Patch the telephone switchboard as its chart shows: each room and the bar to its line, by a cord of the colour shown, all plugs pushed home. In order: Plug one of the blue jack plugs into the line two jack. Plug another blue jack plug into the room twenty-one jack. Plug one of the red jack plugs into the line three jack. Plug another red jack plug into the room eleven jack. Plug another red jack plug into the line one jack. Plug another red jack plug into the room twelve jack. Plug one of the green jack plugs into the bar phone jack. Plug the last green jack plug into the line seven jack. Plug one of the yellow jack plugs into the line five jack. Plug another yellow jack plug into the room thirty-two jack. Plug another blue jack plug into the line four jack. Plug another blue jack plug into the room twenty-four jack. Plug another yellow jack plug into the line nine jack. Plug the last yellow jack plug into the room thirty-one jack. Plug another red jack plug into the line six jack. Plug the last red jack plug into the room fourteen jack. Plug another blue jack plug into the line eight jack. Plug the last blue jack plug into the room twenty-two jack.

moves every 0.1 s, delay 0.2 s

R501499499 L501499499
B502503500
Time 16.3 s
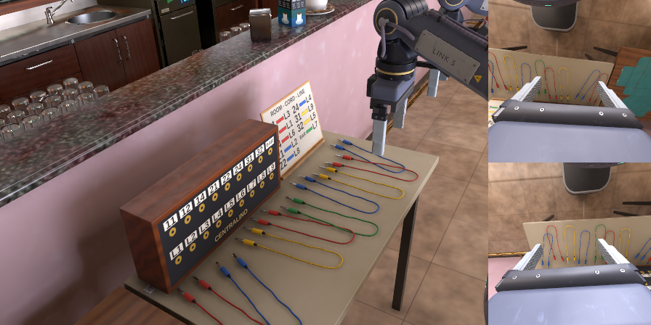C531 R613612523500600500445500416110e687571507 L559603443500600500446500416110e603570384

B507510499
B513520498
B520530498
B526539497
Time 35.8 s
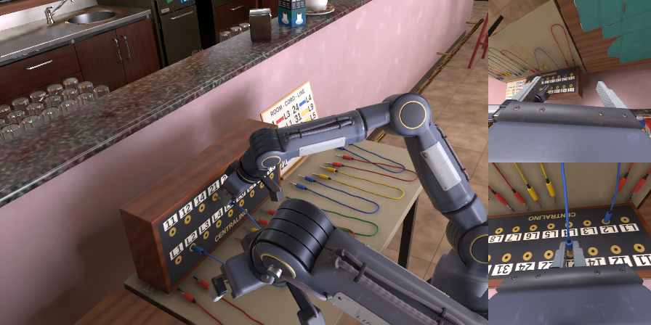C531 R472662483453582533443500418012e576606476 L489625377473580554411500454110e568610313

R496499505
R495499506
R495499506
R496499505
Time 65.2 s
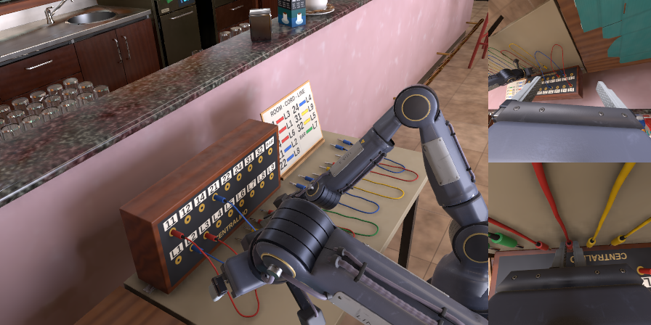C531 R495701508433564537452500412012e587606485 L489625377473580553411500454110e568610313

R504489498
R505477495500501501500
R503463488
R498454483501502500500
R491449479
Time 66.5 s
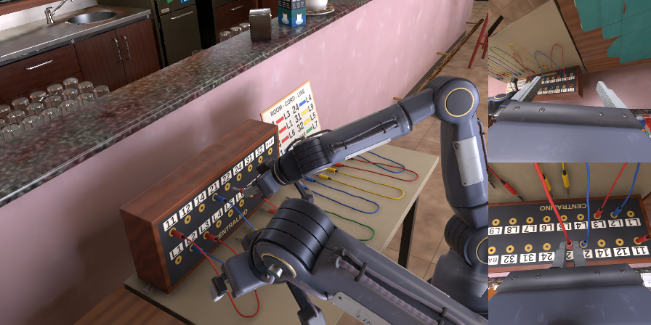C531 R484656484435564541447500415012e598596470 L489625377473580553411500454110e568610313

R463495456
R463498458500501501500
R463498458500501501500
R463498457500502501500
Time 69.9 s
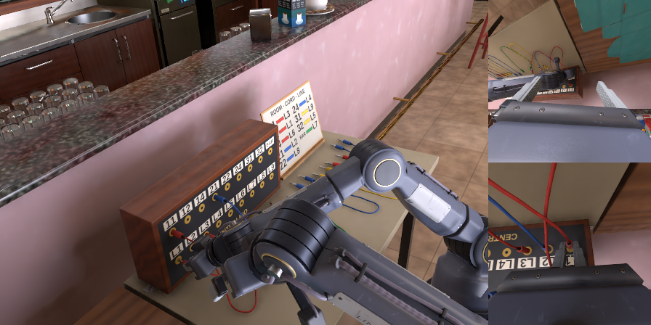C531 R448684450438565544442500418012e555619446 L489625377473580554411500454110e568610313

R495498505
R494498507
R492499508
R491499509
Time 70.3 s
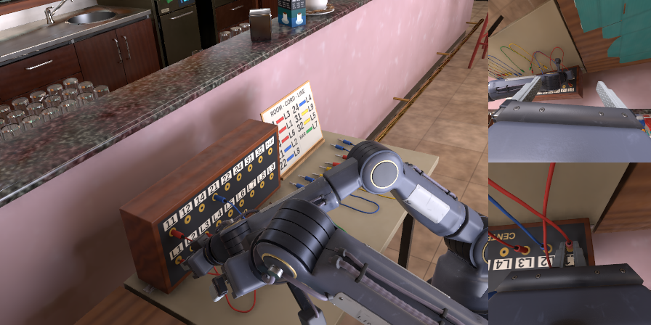C531 R447684451438565544442500418012e554620446 L489625377473580554411500454110e568610313

R491499509
hold
hold
hold
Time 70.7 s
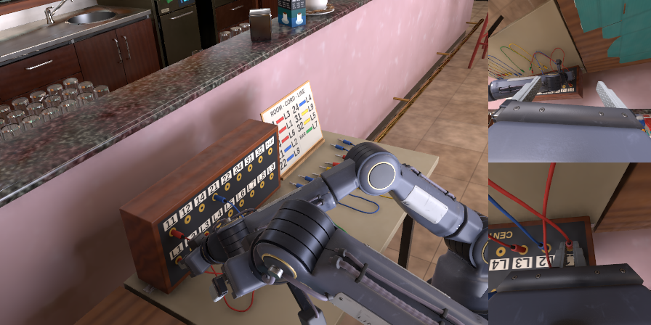C531 R445684452438565544442500418012e553621447 L489625377473580554411500454110e568610313

R500498502
R501498501501500501514
hold
R501498501
R502499500
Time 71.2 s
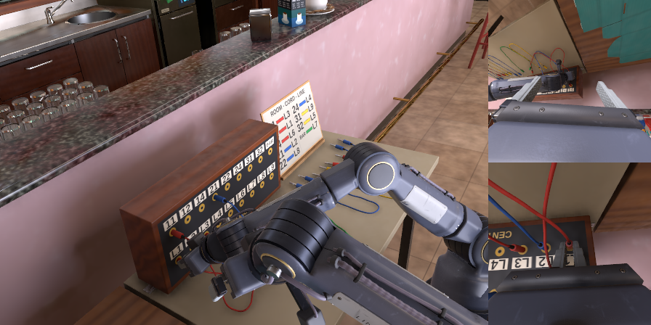C531 R445684453438565544443500418015e553621447 L489625377473580554411500454110e568610313

hold
hold
R501499500
hold
hold
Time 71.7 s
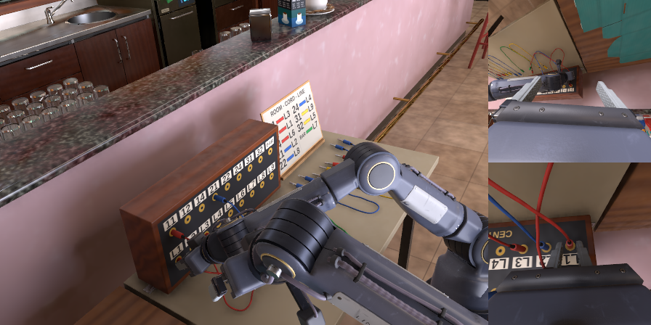C531 R445684453437564545442501418026e553621446 L489625377473580554411500454110e568610313

R509496495
R516492489500500501507
R519487482500501501500
R516484479499502500500
R509478476499504499500
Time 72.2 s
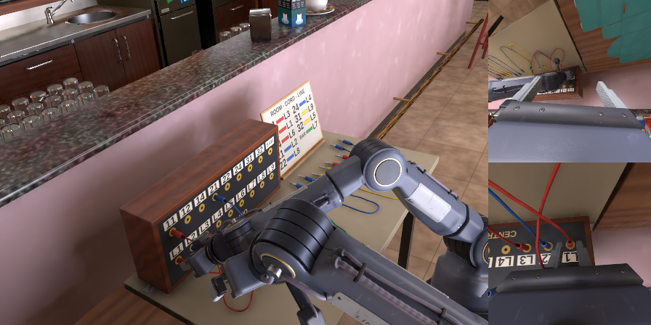C531 R449682450437564544442500418026e555618445 L489625377473580554411500454110e568610313

R503471477498506499500
R501460485498508498500
R504450497497509498500
R513450513497511498500
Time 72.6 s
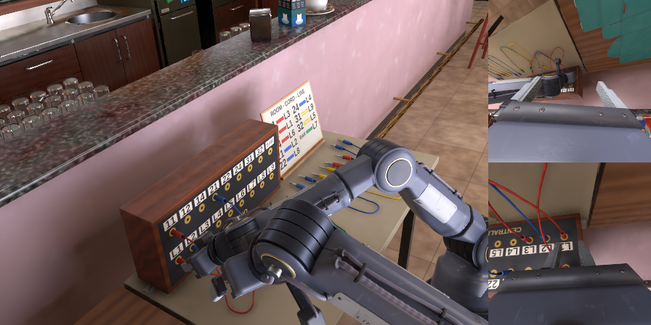C531 R452672440441565547437499422033e558616441 L489625377473580554411500454110e568610313

R523460527496512498500e509489513
R531476539496512499500e516483522
R535489546497511499500
R537498548497511498500
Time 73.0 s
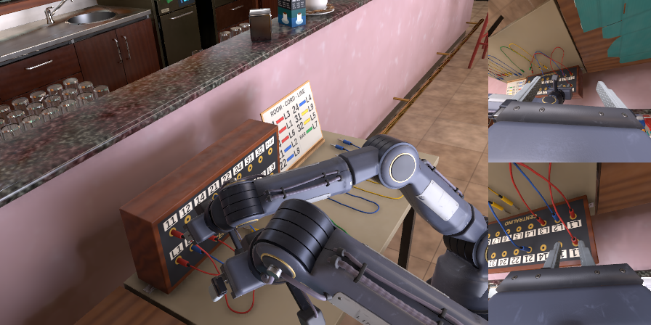C531 R458654447451570552426498433033e560614442 L489625377473580554411500454110e568610313

R538499549497511498500
R537500548497510498500
R537501547497510498500
R536505546497510498500
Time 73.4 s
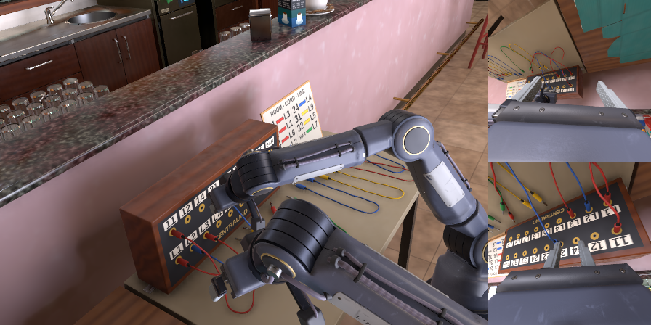C531 R472653468461573556416497445033e570606453 L489625377473580554411501454110e568610313

R536511547497511498500
R533521545497511498500
R530529542497510498500
R527535538497510499500
